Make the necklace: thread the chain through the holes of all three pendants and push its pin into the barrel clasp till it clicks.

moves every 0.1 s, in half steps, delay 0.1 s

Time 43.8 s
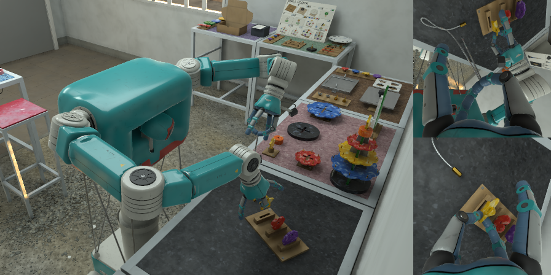C532 R547679450535590525545508411000t500493622i577500622m500507623r424500622e467629398 L542639482467584457579500439000t500504613i576500622m500494613r425500622e563617574

R504484500531510507500 L501490498
R506486501533510508500e496516495 L501488498
R506490501533510508500 L501488498
R506492501533510508500 L501488498
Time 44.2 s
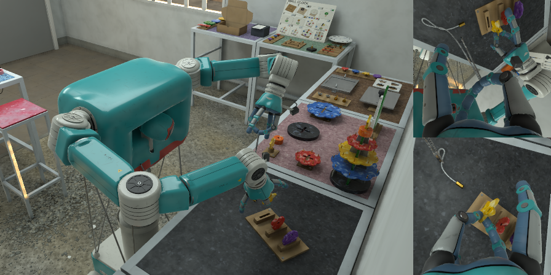C532 R549676450531584543537531413000t500493622i577500622m500507623r424500622e466633397 L543638482468584457579499439000t500504613i576500622m500494613r425500622e564617573

R506496501534510509500 L501488498
R507498504534510509500 L501490498
R507500504533512508500 L501490498
R506500501533510508500 L501488498
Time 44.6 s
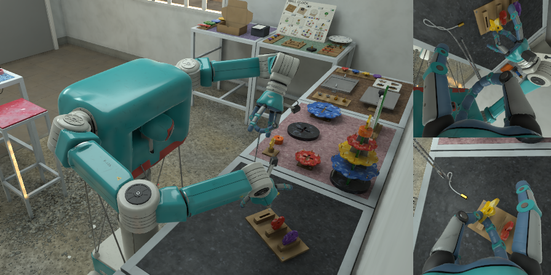C532 R551676451530573561527555421000t500493622i577500622m500507623r424500622e465640398 L543636481467584457579500439000t500504613i576500622m500494613r425500622e563616572

R506500501534510506500 L501488498
R507500504533510508500 L502488497
R505498503534510509500 L503488495
R505498503534510509500 L505490491
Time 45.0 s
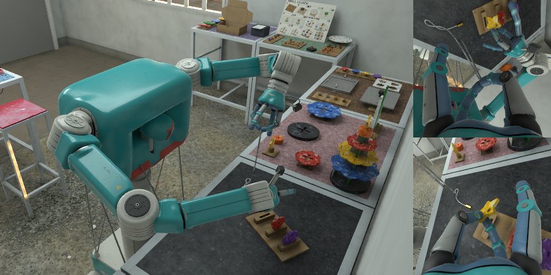C532 R552676452531556577516577438000t500493622i577500622m500507623r424500622e464648400 L544634480467584457579500439000t500504613i576500622m500494613r425500622e563615571

R505500503533510508500 L507492485
R507500504533510508500 L510492480
R505502503533510508500 L511492474
R503502502533510508500 L514492469
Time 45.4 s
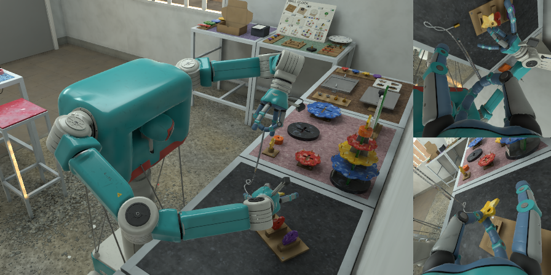C532 R554676453534540585508589455000t500493622i577500622m500507623r424500622e463656402 L546633476467584457579500439000t500504613i576500622m500494613r425500622e563614566

R501504503535510508500 L516494463
R499506502533510508500 L520494456
R497508501531510507500 L522494453
R498504499525508506500 L522496453
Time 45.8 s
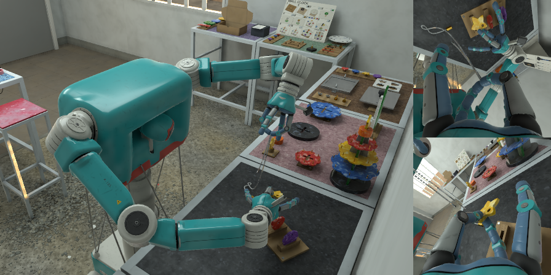C532 R554677453538520590499598478000t500493622i577500622m500507623r424500622e461664405 L551632467467584457579500439000t500504613i576500622m500494613r425500622e563614556

R499502502518506504500 L521494454
R499500502511504502500 L519494458
L517496464
R497496501500500500500 L514496469
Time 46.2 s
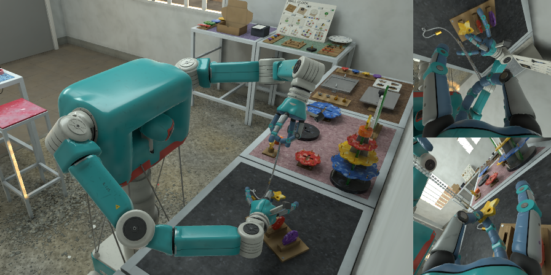C532 R554678453541510590496599491000t500493622i577500622m500507623r424500622e460667407 L555631457467584457579500439000t500504613i576500622m500494613r425500622e560612546

L510496476
L506496483
L505496489
L504496493
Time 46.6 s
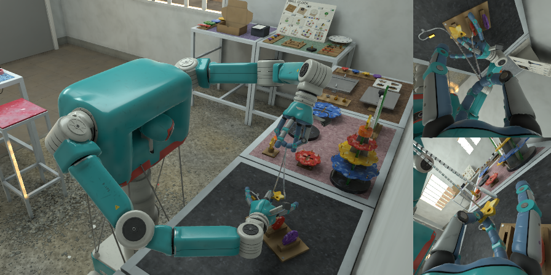C532 R554678453541510591496599490000t500493622i577500622m500507623r424500622e460667407 L558631452467584457579500439000t500504613i576500622m500494613r425500622e558612541

hold
hold
hold
hold
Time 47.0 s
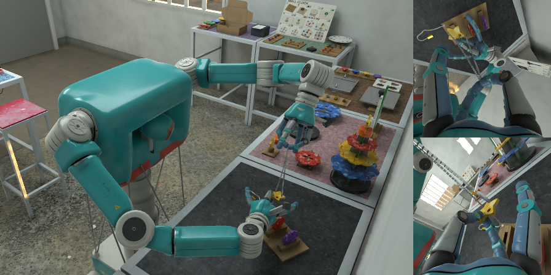C532 R554678453541510591496599490000t500493622i577500622m500507623r424500622e460667407 L558631452467584457579500439000t500504613i576500622m500494613r425500622e558612541

hold
hold
hold
hold
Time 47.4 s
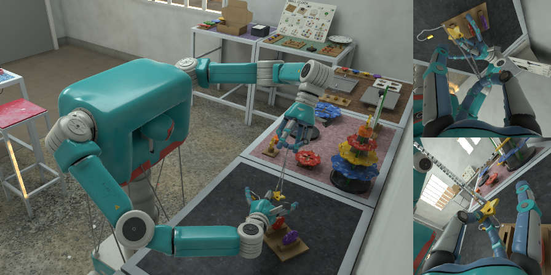C532 R554678453541511591496599490000t500493622i577500622m500507623r424500622e460667407 L558631452467584457579500439000t500504613i576500622m500494613r425500622e558612541

hold
hold
hold
hold
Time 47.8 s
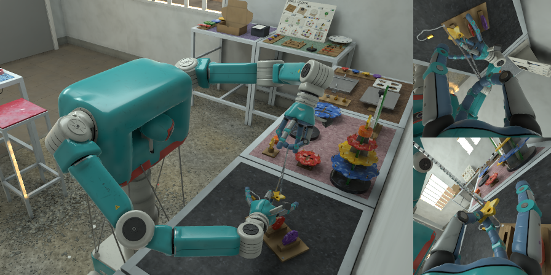C532 R554678453541511591496599490000t500493622i577500622m500507623r424500622e460667407 L558631452467584457579500439000t500504613i576500622m500494613r425500622e558612541

hold
hold
hold
hold
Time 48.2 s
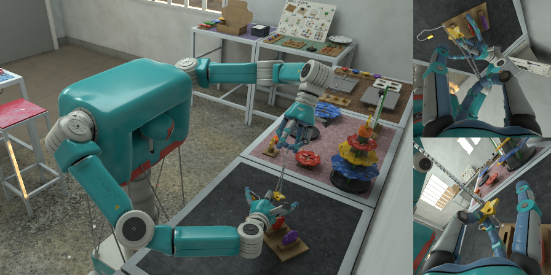C532 R554678453541511591496599490000t500493622i577500622m500507623r424500622e460667407 L558631452467584457579500439000t500504613i576500622m500494613r425500622e558612541

hold
hold
hold
hold
